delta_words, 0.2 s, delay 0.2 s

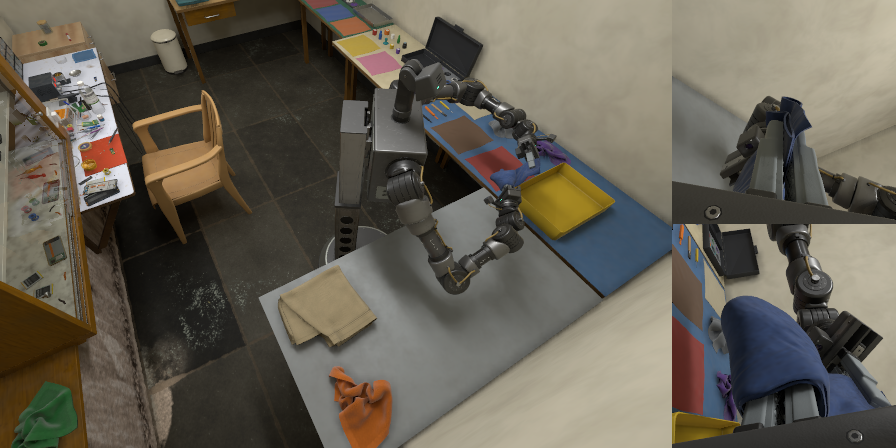R 687 961 877, 19 -8 98, 0 -100 -8, 4. L 762 896 884, -18 0 -98, -65 -75 12, 4. Base. Camera 2038, 1 83 56, 100 -1 0

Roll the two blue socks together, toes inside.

R left 1 tipnear 1 tipright 5 close 1 L left 27 up 13 away 5 tipnear 4 tipright 17 close 1 B500500500
